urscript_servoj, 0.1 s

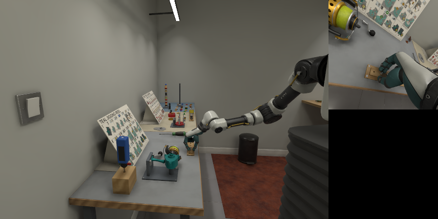R joints -8 46 93 20 -51 42, 416 -530 827, 3 -2 -100, 87 -49 4, 14, tips 15 32 124, 23 61 125, 7 62 126, -10 40 66, -21 39 60. Torso joints 390. Base. Camera 699 507 1300, -12 -97 -21, -99 12 -2
servoj([-0.1457, 0.8065, 1.6295, 0.3531, -0.8978, 0.7418])
rq_move(217)
set_thumb([0.015, 0.032, 0.124])
set_index([0.023, 0.061, 0.125])
set_middle([0.007, 0.062, 0.126])
set_ring([-0.010, 0.040, 0.066])
set_little([-0.021, 0.039, 0.060])
set_torso([0.390])
set_base([0.000, 0.000, 0.0000])

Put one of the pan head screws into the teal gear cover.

servoj([-0.1461, 0.8080, 1.6319, 0.3543, -0.8996, 0.7434])
rq_move(224)
set_thumb([0.015, 0.035, 0.124])
set_index([0.023, 0.058, 0.125])
set_middle([0.007, 0.059, 0.125])
